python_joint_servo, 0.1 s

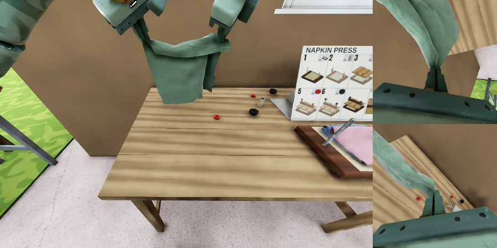R joints 148 25 -96 86 116 -102 36, 662 -123 313, 70 -5 -71, 58 -55 61, 2. L joints 125 19 -63 82 105 -124 -40, 675 93 310, 70 -4 -71, -46 74 -50, 2. Torso joints 141. Base. Head -3 41. Camera 248 -4 358, 75 -4 -66, -5 -100 0
right.servo_j([2.590, 0.436, -1.673, 1.497, 2.019, -1.773, 0.633])
right.gripper.move(0.002)
left.servo_j([2.190, 0.327, -1.092, 1.436, 1.839, -2.168, -0.701])
left.gripper.move(0.002)
torso.move(0.141)
base.move(0.000, 0.000, 0.000)
head.move(-0.050, 0.721)

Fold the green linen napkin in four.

right.servo_j([2.572, 0.419, -1.670, 1.462, 2.002, -1.763, 0.613])
left.servo_j([2.177, 0.320, -1.083, 1.410, 1.811, -2.151, -0.736])
left.gripper.move(0.003)
